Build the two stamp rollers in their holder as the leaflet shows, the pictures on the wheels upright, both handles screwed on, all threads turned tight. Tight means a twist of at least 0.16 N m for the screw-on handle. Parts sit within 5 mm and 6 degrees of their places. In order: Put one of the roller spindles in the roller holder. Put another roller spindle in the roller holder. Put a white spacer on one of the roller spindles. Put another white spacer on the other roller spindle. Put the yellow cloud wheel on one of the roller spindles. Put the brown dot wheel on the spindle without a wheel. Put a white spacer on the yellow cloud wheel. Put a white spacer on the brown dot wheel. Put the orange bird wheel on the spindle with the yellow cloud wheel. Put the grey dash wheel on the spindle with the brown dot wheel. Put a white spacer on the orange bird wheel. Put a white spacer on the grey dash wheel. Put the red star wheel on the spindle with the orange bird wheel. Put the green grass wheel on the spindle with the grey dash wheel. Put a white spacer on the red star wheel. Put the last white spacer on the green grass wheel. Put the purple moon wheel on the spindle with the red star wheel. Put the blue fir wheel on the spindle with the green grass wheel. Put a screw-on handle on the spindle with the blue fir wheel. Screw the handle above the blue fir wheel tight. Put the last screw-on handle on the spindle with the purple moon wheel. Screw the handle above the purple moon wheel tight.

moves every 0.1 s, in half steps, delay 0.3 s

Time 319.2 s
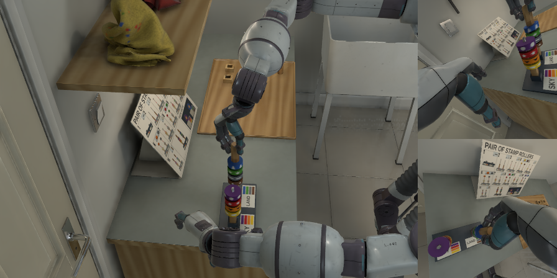C543 R508749508519594472445534576022t521537653i534578654m509581654e563670606 L480773437485597521558526423119t522514652i530370654m506370654e610709385

R504500500499536498500
R504500500499534498500t509523493i498493498m498484494e500504489
R503500501498534496500
R503500501498530496500
R503500501499520498500t511523493
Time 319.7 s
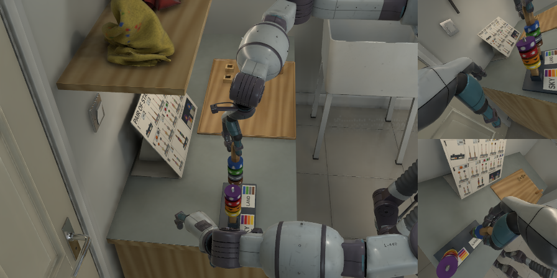C543 R508749508507594467478533592021t517538652i535577653m509582654e562672601 L480773437485597521558526423119t522514652i530370654m506370654e610709385

hold
R500500500497502499500
hold
Rt512523493i497492498
Rt508514497i498495499m500491497
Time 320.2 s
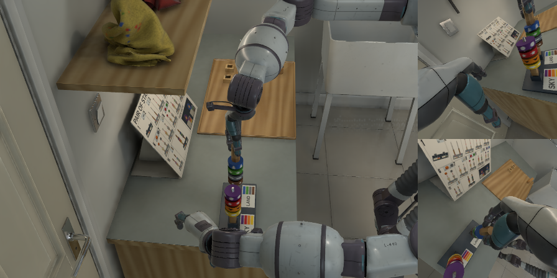C543 R509749508501594467494533594020t517538652i534577654m508581654e562673599 L480773437485597521558526423119t522514652i530370654m506370654e610709385

Rt501502500i500499500m500498500
Rt500499500i500501500m500501500
hold
Ri500501500m500502500
Rt501500500i500501500m500502500
Rt501497500i500504500m500505500
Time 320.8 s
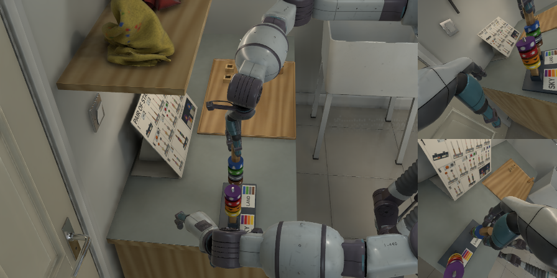C543 R509749508502594466494534594023t516536653i535578654m508581654e562673599 L480773437485597521558526423119t522514652i530370654m506370654e610709385

Rt503493500i500508500m500505500
Rt504493500i499508500m501503500
Rt504496500i499504500
R500500500504492500500
R499504498513470501500
R497506493524444505500t500500501e499470470
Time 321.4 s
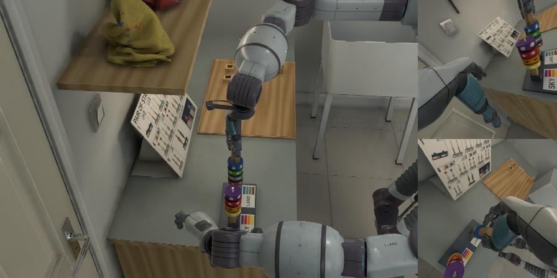C543 R509749508502594466494534594036t519530653i534586654m508587654e562673599 L480773437485597521558526423119t522514652i530370654m506370654e610709385

R500510489531420513500i500500501e499456472
R502510488534404519500e501450482
R505510491531396522500e506450508
R505506496521402519500e507456532
R504506500509418511500
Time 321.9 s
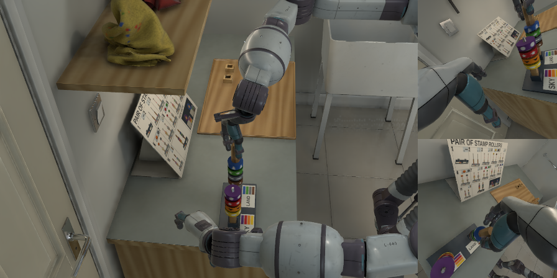C543 R508750508507598482461520590037t521529653i534587654m509587654e562668595 L480773437485597521558526423119t522514652i530370654m506370654e610709385

R503504501500442504500
R501500502498470501500e505490533
R500498500498490501500
hold
R501502497
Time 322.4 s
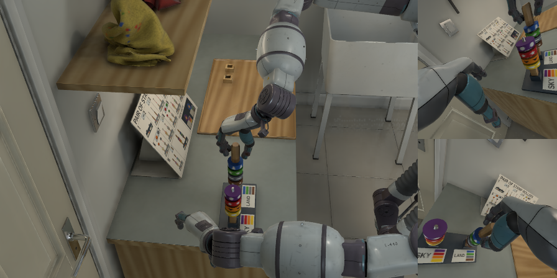C543 R509752507500600501408500539037t521529654i534587655m509587654e563660601 L480773437485597521558526423119t522514652i530370654m506370654e610709385

hold
hold
hold
hold
R500500500500502500500t500504500i500496500m500497500
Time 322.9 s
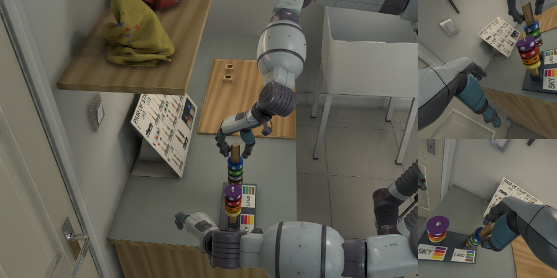C543 R509752507500600501406500535037t521529654i534587655m509587654e563659603 L480773437485597521558526423119t522514652i530370654m506370654e610709385

R500500500500504500500t500508500i500492500m500494500
R500502500500506500500t500510500i500493500m500491500
R500502500500506500500t500505500i500493500m500495500
Rt500505500i500494500m500495500
Rt501505499i500496499m500499500
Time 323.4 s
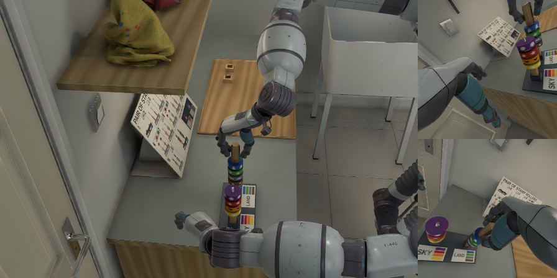C543 R509752507500600500407500537028t521534654i534581655m509583655e563659603 L480773437485597521558526423119t522514652i530370654m506370654e610709385

Rt502515495i499493497m500494497
Rt503523492i498489496m499491496
Rt502520493i498489496m499492496
Rt502519494m499492497
Rt502516496m500494498
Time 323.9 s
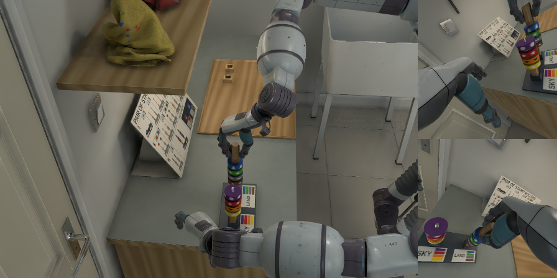C543 R509752507500600500408500539019t521538653i534578655m509577654e563659602 L480773437485597521558526423119t522514652i530370654m506370654e610709385

R500498500500502500500t502517495i498489497
R500498500500514500500m500494498
R500498500500526500500
R499500498500532500500e496506469
R499500498500532500500t504516496i498490497
R500498500500532500500t505517495i498490497m500493497
R500498500502534499500t507519495i498489497m500492497
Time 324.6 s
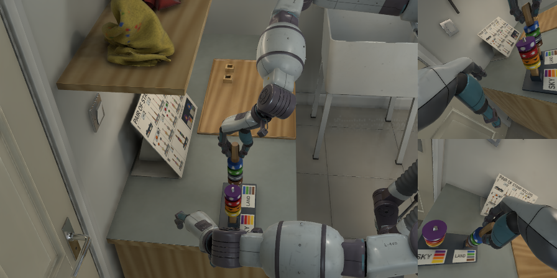C543 R509752507500600500412500547018t520539653i534578655m509577654e563660600 L480773437485597521558526423119t522514652i530370654m506370654e610709385

R499498503502534499500t508521494m500491497
R500498500502534499500t510520494e497526473
R500498500500534500500t511519495i498491497m499492497e496544480
R500500500500532500500t512517495i498493497e497554482
R501500502500522500500t512516496
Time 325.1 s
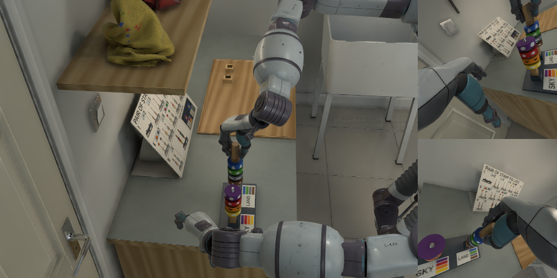C543 R509752507500600500429500570017t515539653i534576655m509577654e562663592 L480773437485597521558526423119t522514652i530370654m506370654e610709385

Rt513515496i498494498m500493497
Ri497492498
Rt511517495i497491497
hold
hold
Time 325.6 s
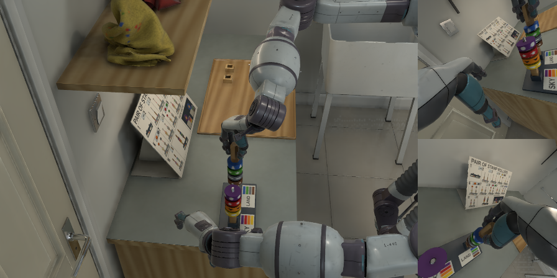C543 R509752507500600500444500583017t517539653i535577654m508576654e561671590 L480773437485597521558526423119t522514652i530370654m506370654e610709385

Rt506508498i499495499m500497499e499508498
R500498500t500499500i500500501m500500501e500518500
Ri500501500m500501500e500518500
hold
Rt501500500i500501499m500501499
Rt500499500i500501500m500502500
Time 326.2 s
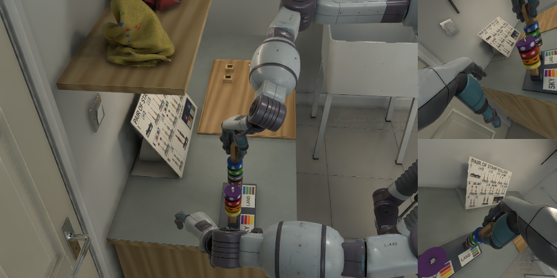C543 R509752507500600500444500583019t518538653i534578655m509576654e561673590 L480773437485597521558526423119t522514652i530370654m506370654e610709385

Rt501495500i500505500m500506500
Rt502491500i499509500m500509500
Rt503489500i499510499m500511500
hold
Ri500503500
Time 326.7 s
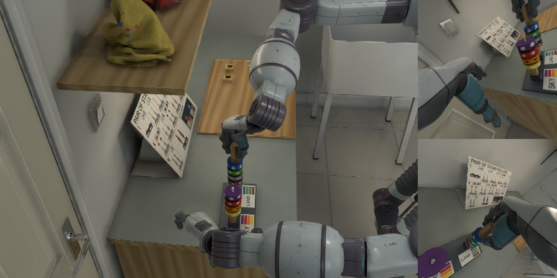C543 R509752507500600500445500583027t518534653i534582655m509581654e561674590 L480773437485597521558526423119t522514652i530370654m506370654e610709386

Rt501498500m500502500
hold
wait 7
R500474500e500504504
R501448502e500494511
R504430514500494500500e501486528
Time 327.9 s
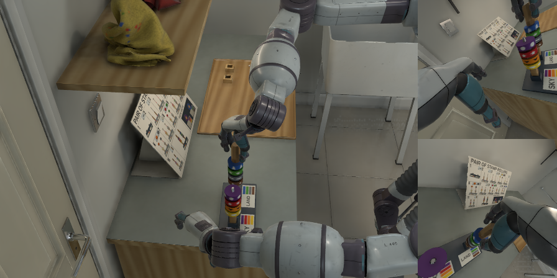C543 R509752507500600500445500583046t521525653i534591655m509591654e561674590 L480773437485597521558526423119t522514652i530370654m506370654e610709386

R509436533500484500500
R522468573500466500500
R532502608500448500500
R541528630499438498500e538488681
R542530634499436498500e553486686
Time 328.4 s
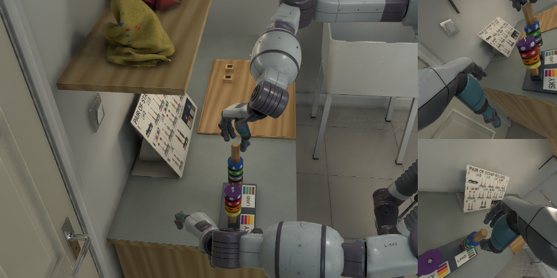C543 R510740510500600500441500581046t521525653i534591655m509591654e562672596 L480773437485597521558526423119t522514652i530370654m506370654e610709386

R544530631499436498500e570490685
R543532629499436498500e588500682
R543530629499436498500e607504679
R542530632499436498500e622506670
R544534633497436497500e635508658
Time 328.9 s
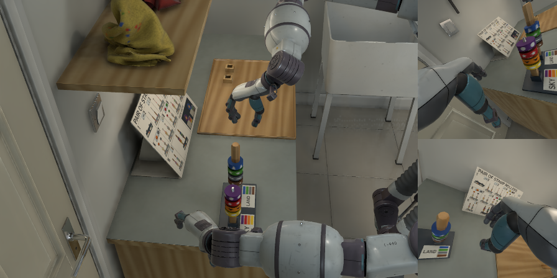C543 R519744540500600501409499541046t521525653i534591655m509591654e572668638 L480773437485597521558526423119t522514652i530370654m506370654e610709385

R542532632497436499500e644506644
R542532632497436499500e650504626
R540530628497436499500e645500604
R535526615497444499500e626494580
R531526602497452497500e598492555
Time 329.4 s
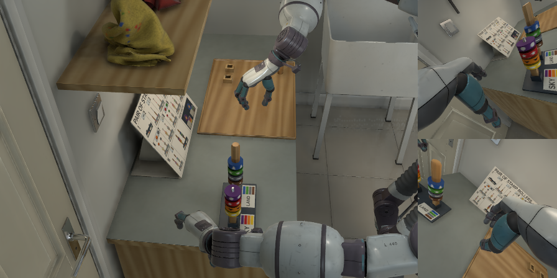C543 R529752573500600501401500486046t521525653i534591655m509591654e602669679 L480773437485597521558526423119t522514652i530370654m506370654e610709385

R525522591498456496500
R523522588499458498500
R522520584497460499500
R524520583497460499500
R524520585499460498500e559538521
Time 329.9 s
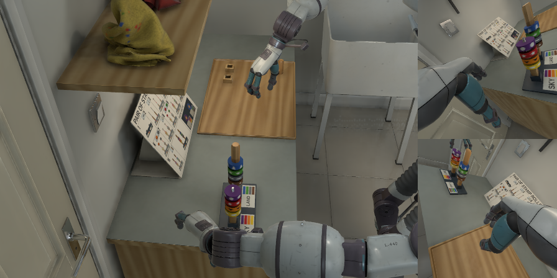C543 R538758601500600501419500442046t521525653i534591655m509591654e631668698 L480773437485597521558526423119t522514652i530370654m506370654e610709385

R526522589499458498500e555550518
R528524594499456498500
R529528603499450498500
R531526613501444497500
R535530622501440497500
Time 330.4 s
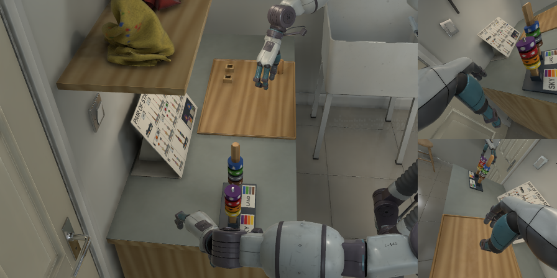C543 R545763622499600500445500417046t521525653i534591655m509591654e647674704 L480772437485597521558526423119t522514652i530370654m506370654e610709385

R538532627501438497500e504508500
R539532631501436497500e490506498
R540532633501436497500e481506495
R539534631503436497500e478510494
R539530631503436497500e471508493
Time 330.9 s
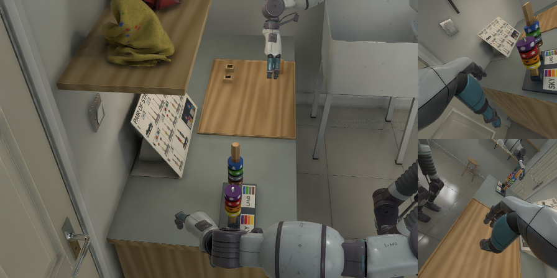C543 R554770651499600500491500400046t521525653i534591655m509591654e654680706 L480773437485597521558526423119t522514652i530370654m506370654e610709385

R537532625503438497500e468508491
R534528620503442497500e470508491
R527522593503454497500e475506493
R520516563505468496500
R511512532506484498500
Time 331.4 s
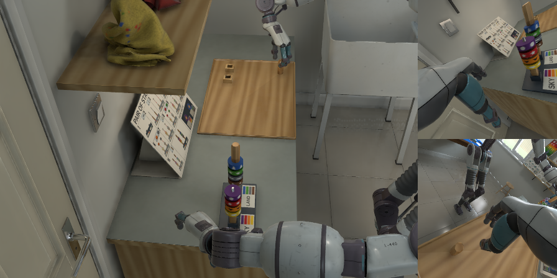C543 R564778683498600499545500411046t521525653i534591655m509591654e650681705 L480773437485597521558526423119t522514652i530370654m506370654e610709385

R501502513504494498500
hold
hold
hold
hold
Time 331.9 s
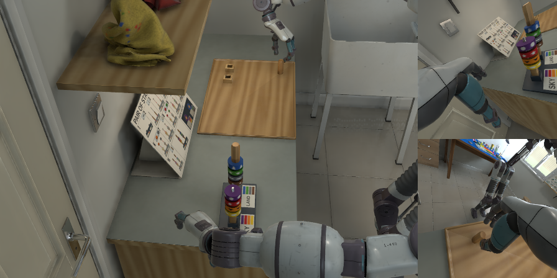C543 R568781698499600499565500424046t521525653i534591655m509591654e647682704 L480772437485597521558526423119t522514652i530370654m506370654e610709385

hold
hold
Re506512500
Re511522500
Re509526501
Re511526500
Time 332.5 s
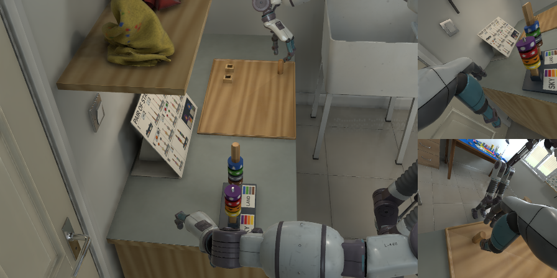C543 R568781698500600500565500424046t521525653i534591655m509591654e646683703 L480773437485597521558526423119t522514652i530370654m506370654e610709385

Re511528500
Re511526500
Re506526500
Re510526498
Re510526498
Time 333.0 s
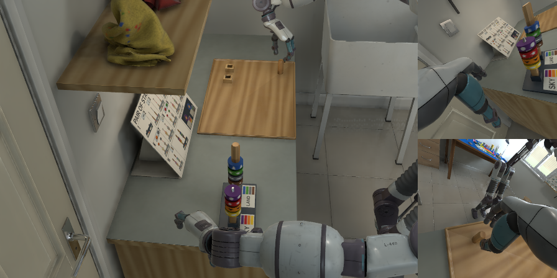C543 R568781698500600500565500424046t521525653i534591655m509591654e649689703 L480772437485597521558526423119t522514652i530370654m506370654e610709385

Re506526498
R500502500e507528497
Re507528497
Re507528495
Re507530495
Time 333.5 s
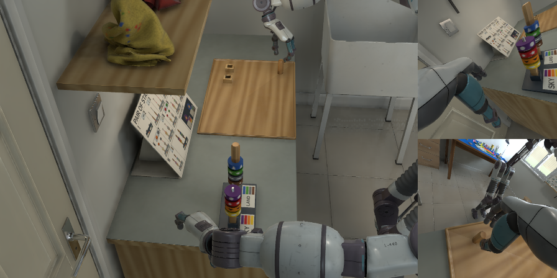C543 R568782698500600500565500424046t521525653i534591655m509591654e651695703 L480773437485597521558526423119t522514652i530370654m506370654e610709385

Re504530494
Re506532493
Re506532493
R500500500e505534491
Re503528492
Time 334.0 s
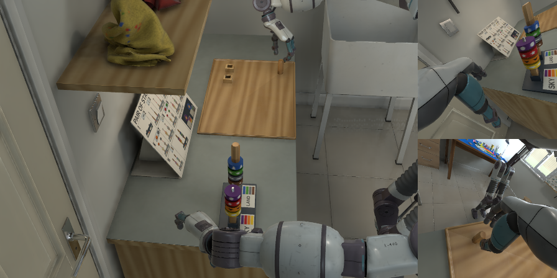C543 R568781698500600500565500424046t521525653i534591655m509591654e653703702 L480773437485597521558526423119t522514652i530370654m506370654e610709385

hold
hold
hold
hold
R500502500500490500500t500501500i500499500
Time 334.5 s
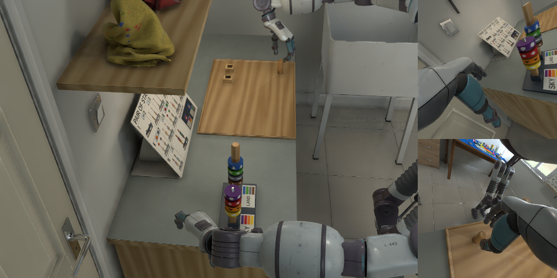C543 R568781698500600500565500424046t521525653i534591655m509591654e654709700 L480773437485597521558526423119t522514652i530370654m506370654e610709385

R500504500500480500500
R498508501500464500500t501505500i500497500m500498500
R498510501502452499500t500501500i500499500m500499500e477488497
R500512500502442499500t500502500i500499500e475470502
R500510500502436499500t500499500m500499500e477470503
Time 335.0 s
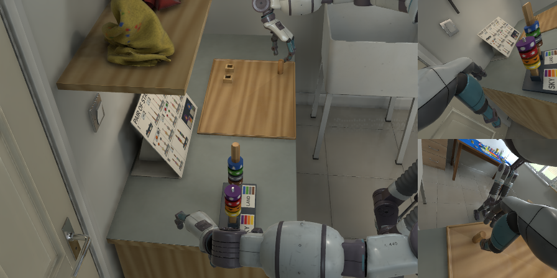C543 R568782698500600500572500431045t521525653i534590655m509591654e653710700 L480773437485597521558526423119t522514652i530370654m506370654e610709385

R500514500500436500500e481476501
R500516500500440500500e486476502
R499522503502456499500e487478501
R500534500502474499500e488494498
R499538498
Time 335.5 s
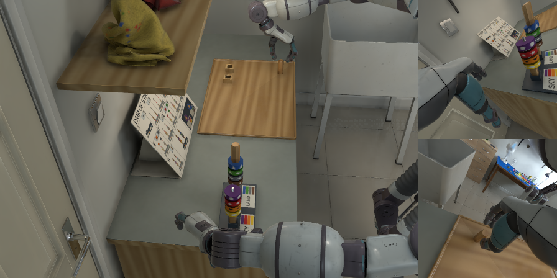C543 R568785698500600500597500476042t521527653i534589655m509589654e647705700 L480773437485597521558526423119t522514652i530370654m506370654e610709385

R500532500
R500520500
hold
hold
hold
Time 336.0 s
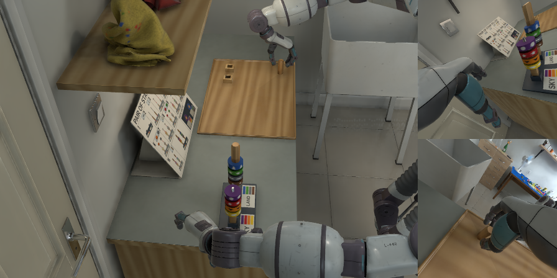C543 R568793698500600501600500492042t521527653i534589655m509589654e644704699 L480773437485597521558526423119t522514652i530370654m506370654e610709385

R500502500t500501500i500498500
Rt500504500i500495500m500496500
hold
Rt500504500i500495500m500496500
Rt500503500i500495500m500496500
Rt500503500i500495500m500496500
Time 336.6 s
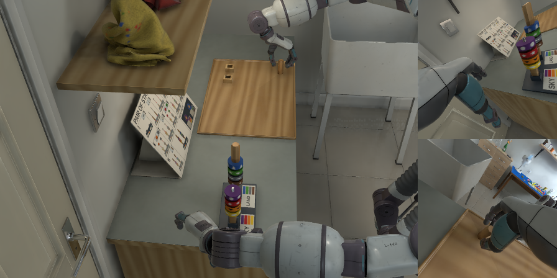C543 R568793698500600501600500492039t521528653i534587655m509588654e644704699 L480773437485597521558526423119t522514652i530370654m506370654e610709385

Rt500503500i500495500m500496500
Rt500504500i500495500m500496500
Rt500504500i500495500m500496500
Rt500504500i500495500m500496500
Rt500499500i500499500m500496500
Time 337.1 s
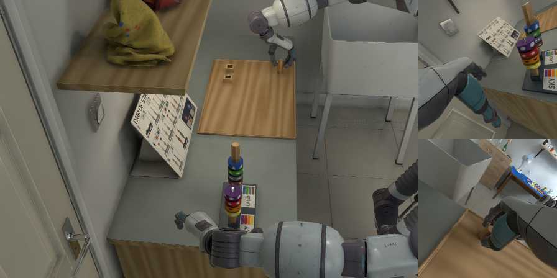C543 R568793698500600501600500492027t522533653i534579655m509582654e644704699 L480773437485597521558526423119t522514652i530370654m506370654e610709385

Rt500502499i500498499m501500500
Rt500508498i499496498m500498499
Rt501514497i499494498m500497498
Rt501510498i499496499
Ri499495499
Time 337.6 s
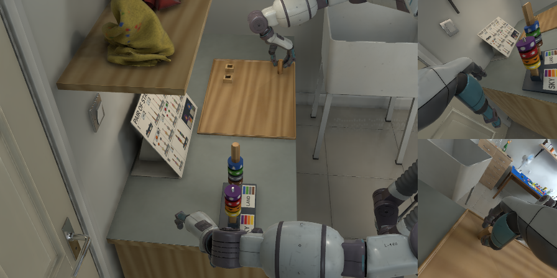C543 R568793698500600501600500492022t522534653i534575655m509577654e644704699 L480773437485597521558526423119t522514652i530370654m506370654e610709385

Rt501509498
Rm500495498
hold
hold
Rt502510497i499494498
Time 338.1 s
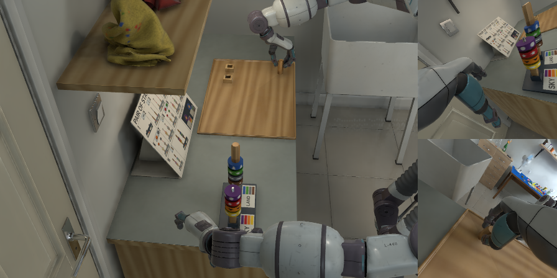C543 R568793698500600501600500492019t521537653i534575655m509578654e644704699 L480773437485597521558526423119t522514652i530370654m506370654e610709385

hold
R500498500t502511497
R500486500
R499468498
R499446487m499495498
R495434467t502512497i499494498
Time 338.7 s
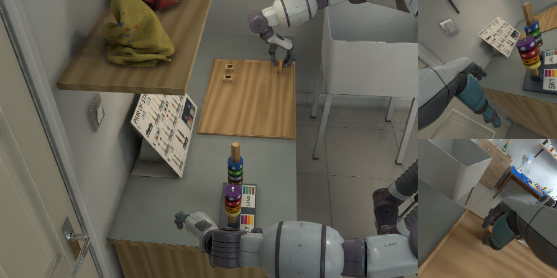C543 R568793698500600501600500492019t522537653i534574655m509578654e644704699 L480773437485597521558526423119t522514652i530370654m506370654e610709385

R485436428500502500500m499494498e487474501
R477450393500504500500t502513497i499493498m500494498e470480495
R472458369499506498500e457480490
R474464364497506499500e448486485
R472462364497506499500e442478481
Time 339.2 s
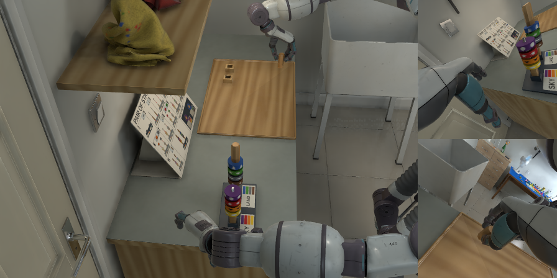C543 R567781691499600501600501492018t522537653i534574654m508578654e645700700 L480773437485597521558526423119t522514652i530370654m506370654e610709385

R475464365497506499500e438482476
R475466365497506499500e432480472
R474464364497506499500e431486468
R471464363497506499500e428494463
R473466362497506499500e424490458
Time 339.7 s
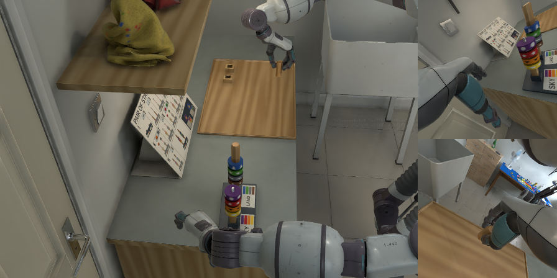C543 R560771658499600502599501487018t522537653i534574655m509578654e632695696 L480773437485597521558526423119t522514652i530370654m506370654e610709385

R472464364e423480454
R472462364498506501500e422482448
R474464364497506499500e422494443
R474464364497506499500e424500436
R472466364497506499500e424500432
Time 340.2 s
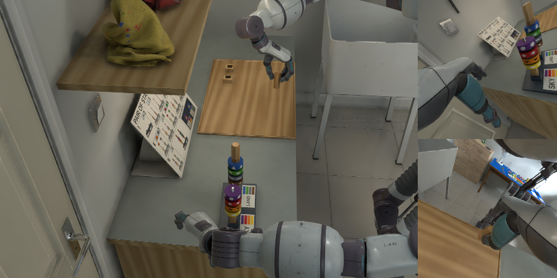C543 R554762624500600502598501482018t522537653i534574655m509578654e614691687 L480773437485597521558526423119t522514652i530370654m506370654e610709385

R471462363498506501500e426496425
R474466364498506501500e426498420
R474464364e429496417
R472464364498506501500e431492412
R472464364498506501500e435490406
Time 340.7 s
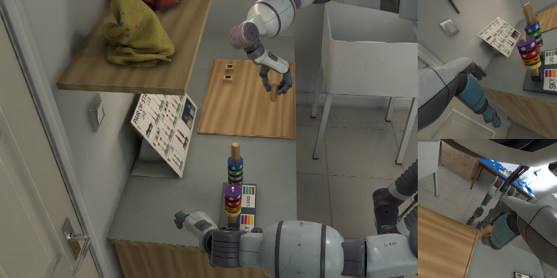C543 R547752590500600501597500477018t522537653i534574655m509578654e594690670 L480773437485597521558526423119t522514652i530370654m506370654e610709385

R471464363498506501500e437490400
R471466363498506501500e442488396
R468472364498506501500e446490390
R461476365e452488384
R457484364498506501500e457490375
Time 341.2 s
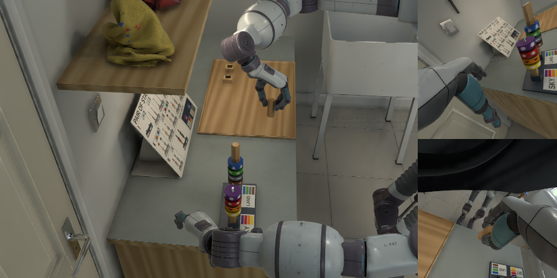C543 R541743555500600501596500473018t522537653i534574655m509578654e577687647 L480773437485597521558526423119t522514652i530370654m506370654e610709385

R451490367499506503500e464492370
R445494367499506503500e470492365
R439502369499506503500e477494356
R434510372499506503500e487496348
R432514379498506505500e497494341
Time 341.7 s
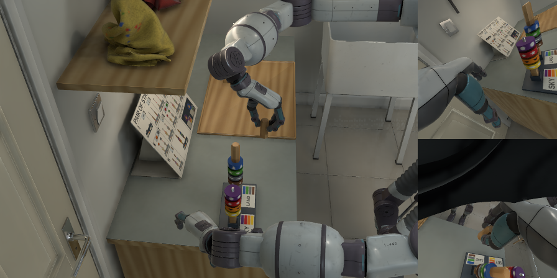C543 R531737521501600501595499468018t522537653i534574655m509578654e565685615 L480773437485597521558526423119t522514652i530370654m506370654e610709385

R439518395e509496349
R444518413500504504500e517494357
R451520429500504504500e524494360
R459516443e531494370
R471508460500502504500e532490394
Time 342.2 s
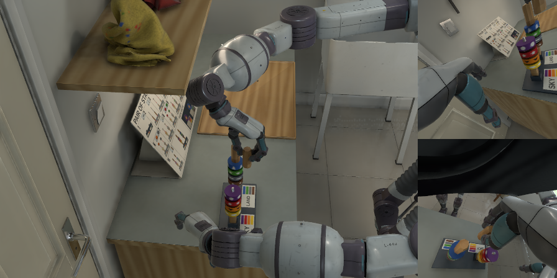C543 R516739490501600500593499464018t522537653i534574655m509578654e562684576 L480773437485597521558526423119t522514652i530370654m506370654e610709385

R485508480
hold
hold
hold
hold
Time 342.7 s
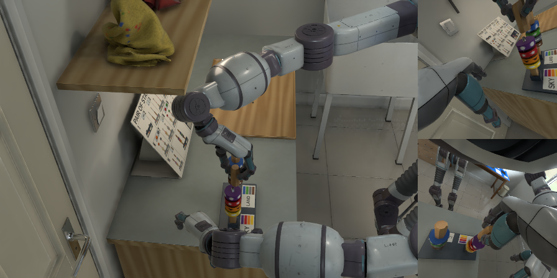C543 R508742477501600500592499462018t522537653i534574655m509578654e570682546 L480773437485597521558526423119t522514652i530370654m506370654e610709385

hold
R499500498
hold
hold
hold
